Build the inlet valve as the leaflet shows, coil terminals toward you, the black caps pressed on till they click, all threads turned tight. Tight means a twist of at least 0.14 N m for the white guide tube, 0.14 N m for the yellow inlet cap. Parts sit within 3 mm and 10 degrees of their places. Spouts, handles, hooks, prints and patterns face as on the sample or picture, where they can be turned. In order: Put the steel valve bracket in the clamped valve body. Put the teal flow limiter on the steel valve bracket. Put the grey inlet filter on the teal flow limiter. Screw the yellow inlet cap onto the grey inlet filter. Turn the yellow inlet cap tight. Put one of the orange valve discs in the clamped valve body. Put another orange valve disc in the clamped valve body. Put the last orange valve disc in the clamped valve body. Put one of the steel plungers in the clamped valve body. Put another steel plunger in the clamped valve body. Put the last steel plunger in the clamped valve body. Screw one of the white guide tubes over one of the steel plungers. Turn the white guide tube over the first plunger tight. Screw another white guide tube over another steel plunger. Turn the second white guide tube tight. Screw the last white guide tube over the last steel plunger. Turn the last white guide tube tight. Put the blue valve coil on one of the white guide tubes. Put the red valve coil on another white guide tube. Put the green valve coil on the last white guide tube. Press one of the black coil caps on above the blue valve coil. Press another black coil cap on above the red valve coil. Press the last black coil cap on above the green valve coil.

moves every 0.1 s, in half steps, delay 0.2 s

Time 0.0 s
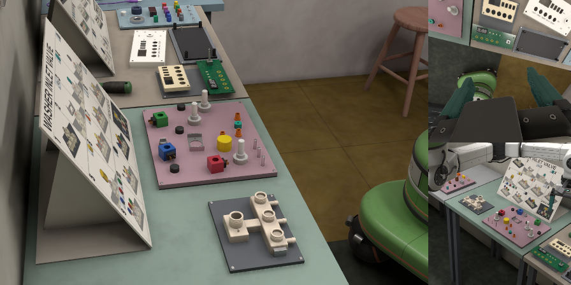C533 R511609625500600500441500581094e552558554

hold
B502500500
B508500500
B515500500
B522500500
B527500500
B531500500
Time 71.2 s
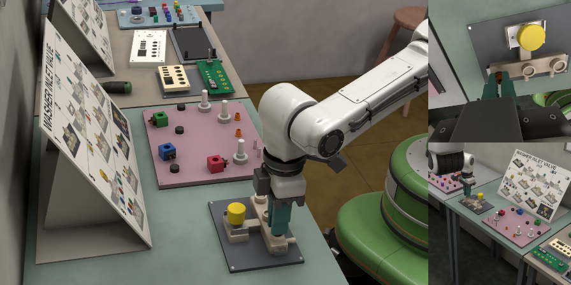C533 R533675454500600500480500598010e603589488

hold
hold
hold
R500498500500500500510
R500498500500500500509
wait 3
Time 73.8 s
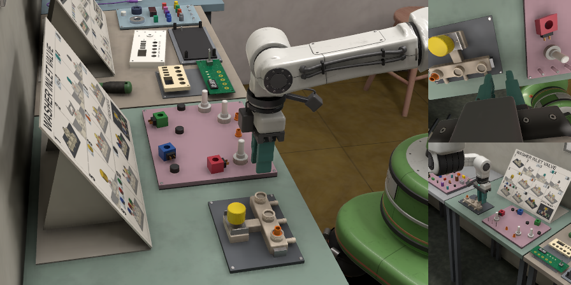C533 R527667495500600500480500598023e607589487

R485500612e463520514
R483502613e458522517
R482504611e452524522
R484508605e453524526
R487514596e455526527
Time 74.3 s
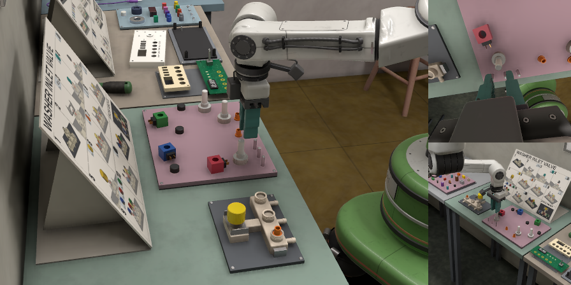C533 R523667524500600500480500598023e597594491

R489522578e463526526
R493524559
R496524533
R498520516
hold
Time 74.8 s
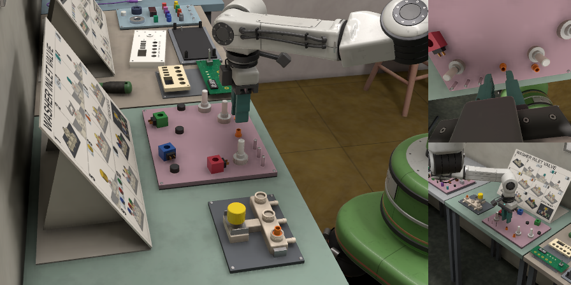C533 R520672543500600500480500598023e588600498

hold
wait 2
R500500500
R500504500
R500510500
R502518500
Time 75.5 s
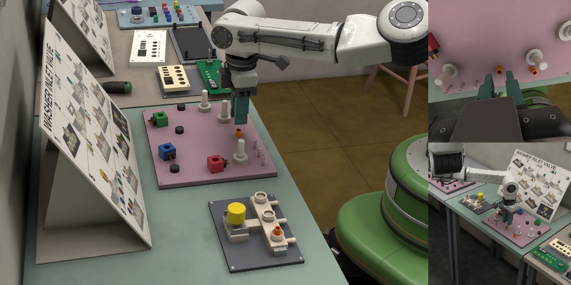C533 R520674543500600500480500598023e588601498

R502526500
R500528500
R500526500
R500520500500500500477
R500512500
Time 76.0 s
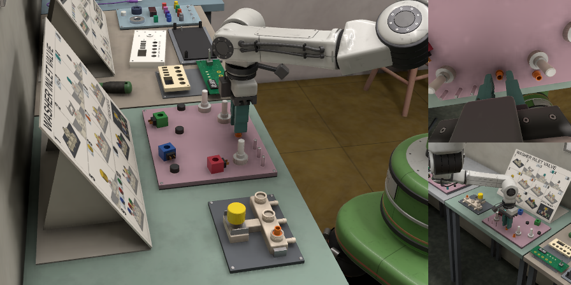C533 R520680543500600500480500598023e588603500

R500506500
hold
R500500500
hold
hold
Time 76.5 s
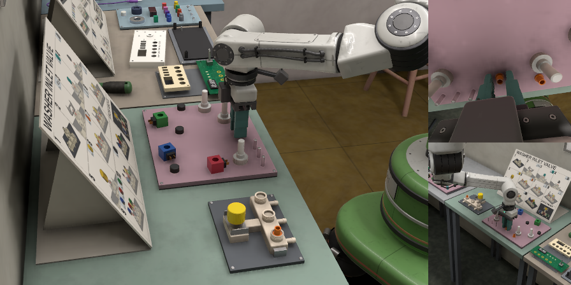C533 R520682543500600500480500598019e589604501

hold
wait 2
R500492500
R500482500
R502466496
R503454488e502474480
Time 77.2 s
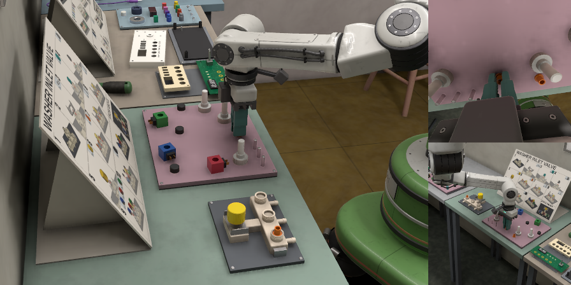C533 R520681543500600500480500598010e589604500

R504442465
R507438441
R511450418
R513464404
R514478396
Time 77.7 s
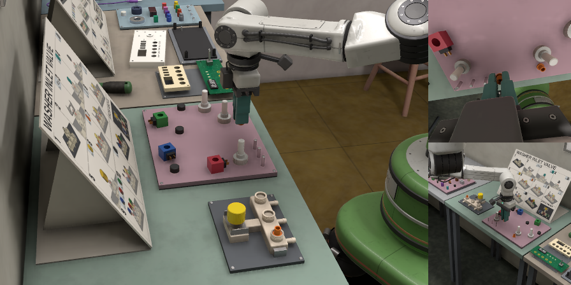C533 R521668534500600500480500598010e594596493

R516488393e544470477
R516496393e538472480
R514498394
R514502394
R514504392
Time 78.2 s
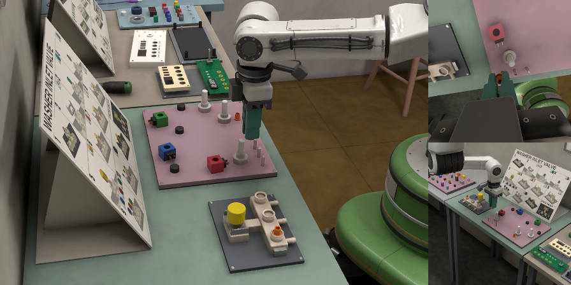C533 R524664510500600500480500598010e603589488

R516508393
R514510396e509488495
R513510404e502490496
R513514416e498494498
R509520439
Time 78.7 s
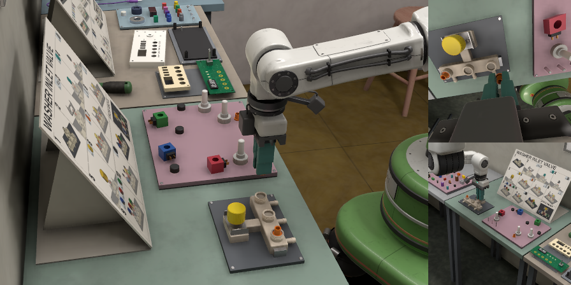C533 R529666479500600500480500598010e608586486

R505524457
R502524480
R501522494
R500516500
R500512500
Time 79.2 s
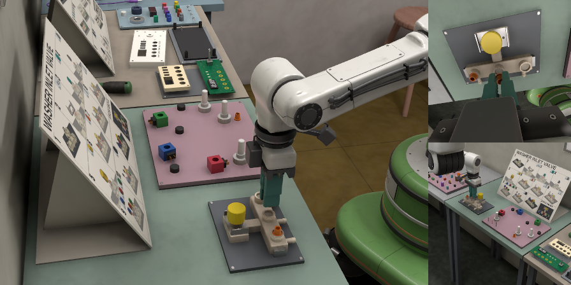C533 R530671467500600500480500598010e606588487

hold
hold
hold
hold
R500502500
R500504500
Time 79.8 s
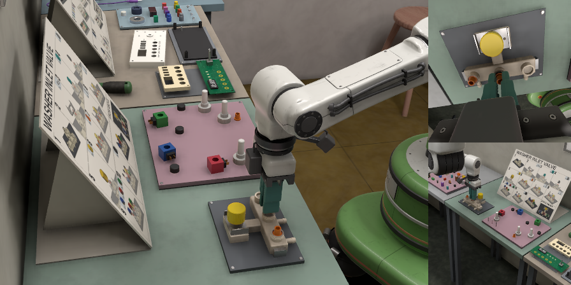C533 R530673467500600500480500598010e606589487

R500508502
R500510502
R500510500
R500506500
hold
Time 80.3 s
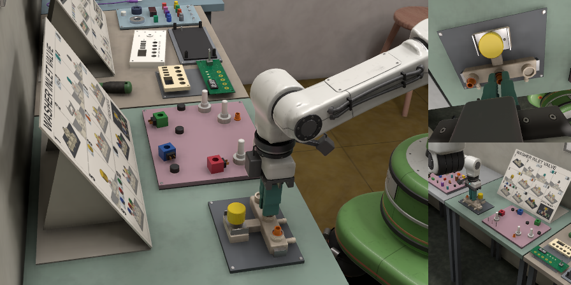C533 R530676467500600500480500598010e605590488

hold
R500500500500500500510
R500500500500500500509
hold
hold
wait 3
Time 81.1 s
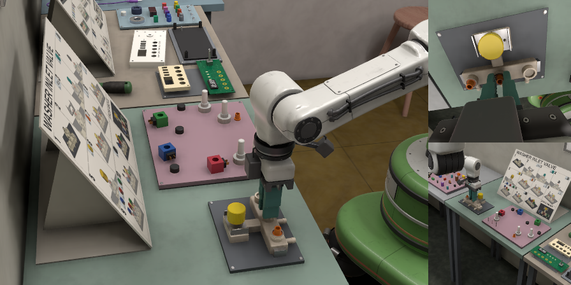C533 R530676467500600500480500598019e605590488

hold
R502488500
R500478504
R498474516
R496476535500500500504
R495478561e511490495
R493480581e507494495
